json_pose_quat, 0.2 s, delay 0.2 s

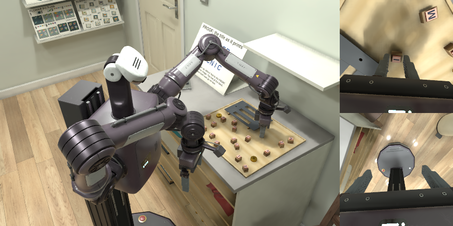R 306 -30 229, 0 0 -100, 0 -100 0, 110. L 466 487 31, 0 0 -100, 12 -99 0, 30. Base. Camera 531 -653 1004, -34 71 -62, 92 40 -4
{"right": {"position": [0.306, -0.030, 0.229], "rotation": [0.001, 1.000, 0.000, -0.001], "gripper": 0.110}, "left": {"position": [0.466, 0.487, 0.031], "rotation": [0.002, -0.998, -0.061, -0.002], "gripper": 0.030}, "base": [0.000, 0.000, 0.000]}

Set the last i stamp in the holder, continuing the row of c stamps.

{"right": {"position": [0.306, -0.029, 0.229], "rotation": [0.000, 1.000, 0.000, -0.001]}, "left": {"rotation": [0.003, -0.998, -0.061, -0.002], "gripper": 0.016}}
